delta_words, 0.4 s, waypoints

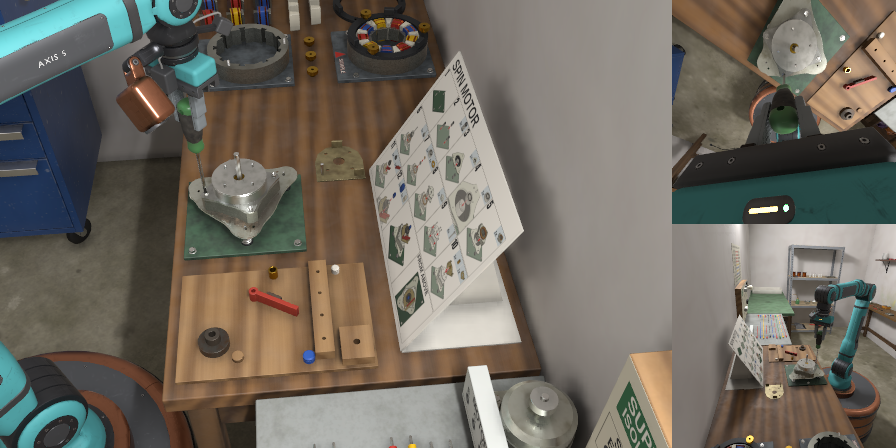R -244 758 958, 0 100 0, 82 0 -58, 31. Camera 1801, -1 73 69, 100 1 0

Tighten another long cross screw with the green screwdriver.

R up 8 ccw 25 close 9
